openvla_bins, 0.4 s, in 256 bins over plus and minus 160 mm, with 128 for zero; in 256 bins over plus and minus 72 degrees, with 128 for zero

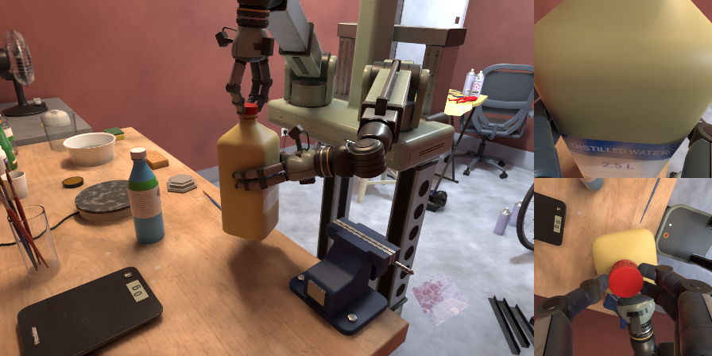R -40 -147 719, -9 89 45, 53 -34 78, 30, tips 0 -22 145, 12 25 146, -12 25 146. L -30 -20 776, -90 7 43, 37 -39 84, 105, tips 0 62 146, 12 -60 147, -12 -60 147. Camera 529, 1 -90 -43

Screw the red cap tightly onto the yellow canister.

128 131 129 127 129 126 31 128 128 128 128 128 128 128 128 128 128 128 128 128 128 128 182 128 129 128 128 128 128 128 128 128
